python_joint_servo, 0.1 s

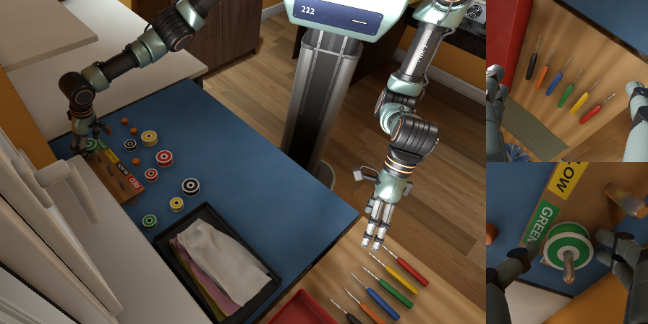R joints 32 37 42 22 -75 -34, 507 -623 34, 2 -17 -98, 99 16 0, 61, tips 0 -40 146, 12 39 147, -12 39 147. L joints 10 0 113 0 -99 0, 534 235 165, 40 0 -92, -92 0 -40, 126, tips 0 75 145, 12 -74 147, -12 -74 147. Torso joints 734. Base. Camera 1006 56 837, -61 -19 -77, -36 93 5
right.servo_j([0.552, 0.641, 0.737, 0.392, -1.317, -0.591])
right.gripper.move(0.061)
right.move_thumb(0.000, -0.040, 0.146)
right.move_index(0.012, 0.039, 0.147)
right.move_middle(-0.012, 0.039, 0.147)
left.servo_j([0.178, -0.006, 1.971, -0.004, -1.732, -0.002])
left.gripper.move(0.126)
left.move_thumb(0.000, 0.075, 0.145)
left.move_index(0.012, -0.074, 0.147)
left.move_middle(-0.012, -0.074, 0.147)
torso.move(0.734)
base.move(0.000, 0.000, 0.000)

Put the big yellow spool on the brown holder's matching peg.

right.servo_j([0.537, 0.653, 0.785, 0.403, -1.350, -0.578])
right.gripper.move(0.065)
right.move_thumb(0.000, -0.042, 0.146)
right.move_index(0.012, 0.041, 0.147)
right.move_middle(-0.012, 0.041, 0.147)
left.move_index(0.012, -0.073, 0.146)
